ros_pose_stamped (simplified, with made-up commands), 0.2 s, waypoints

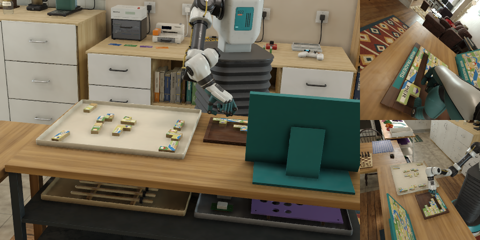R 557 -227 42, -1 -1 -100, 44 90 -1, 20, tips 16 22 106, 17 71 107, 7 44 74, -10 41 65, -22 40 58. Base. Camera 2311 -775 708, -91 20 -35, 20 98 3
pose: {position: {x: 0.5574, y: -0.2267, z: 0.0418}, orientation: {x: -0.228, y: -0.974, z: 0.007, w: 0.004}}
gripper: {position: 0.0202}
thumb: {thumb_x: 0.0164, thumb_y: 0.0224, thumb_z: 0.1064}
index: {index_x: 0.0168, index_y: 0.0712, index_z: 0.1075}
middle: {middle_x: 0.0066, middle_y: 0.0438, middle_z: 0.0735}
ring: {ring_x: -0.0097, ring_y: 0.0405, ring_z: 0.0645}
little: {little_x: -0.0218, little_y: 0.0398, little_z: 0.0578}
base: {forward: 0.0000, left: 0.0000, turn_left: 0.000}

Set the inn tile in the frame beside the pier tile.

pose: {position: {x: 0.5419, y: -0.2836, z: 0.0539}, orientation: {x: -0.460, y: -0.888, z: 0.003, w: 0.003}}
gripper: {position: 0.0232}
thumb: {thumb_x: 0.0163, thumb_y: 0.0198, thumb_z: 0.1065}
index: {index_x: 0.0159, index_y: 0.0736, index_z: 0.1075}
middle: {middle_x: 0.0066, middle_y: 0.0439, middle_z: 0.0737}
ring: {ring_x: -0.0098, ring_y: 0.0402, ring_z: 0.0653}
little: {little_x: -0.0216, little_y: 0.0398, little_z: 0.0580}
base: {forward: -0.0003, left: 0.0010, turn_left: -0.001}
